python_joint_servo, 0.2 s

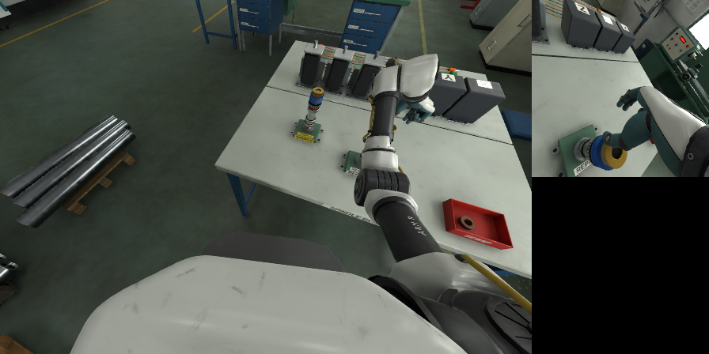R joints 49 10 66 -25 -94 53, 605 -411 245, 0 0 -100, 41 -91 0, 58, tips 25 11 124, 24 83 125, 6 84 125, -10 40 66, -22 39 60. Torso joints 457. Base. Camera 63 6 693, 50 6 -86, 11 -99 0
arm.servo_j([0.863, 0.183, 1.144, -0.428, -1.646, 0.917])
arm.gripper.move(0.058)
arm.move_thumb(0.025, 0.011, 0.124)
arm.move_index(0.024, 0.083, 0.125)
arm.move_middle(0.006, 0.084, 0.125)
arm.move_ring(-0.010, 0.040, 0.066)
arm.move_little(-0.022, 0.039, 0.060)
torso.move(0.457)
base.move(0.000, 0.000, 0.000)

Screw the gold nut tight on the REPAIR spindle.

arm.servo_j([0.792, 0.226, 1.283, -0.336, -1.655, 0.795])
arm.gripper.move(0.051)
arm.move_thumb(0.011, 0.018, 0.124)
arm.move_little(-0.021, 0.039, 0.060)
base.move(0.000, 0.000, -0.001)
